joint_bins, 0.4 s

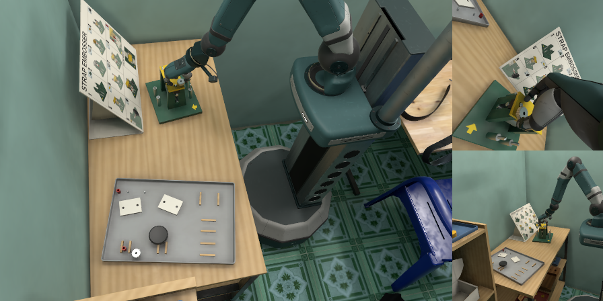R joints 21 30 130 -19 -25, 505 -175 152, -2 -26 -97, 100 -3 -1, 25, tips 7 16 124, 15 68 125, 7 43 74. Torso joints 719. Base. Camera 580 618 1083, -17 -46 -87, -97 21 8

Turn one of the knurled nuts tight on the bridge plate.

147 125 138 120 129 38 128 128 128 128 128 128 128 128 128 128 128 128 128
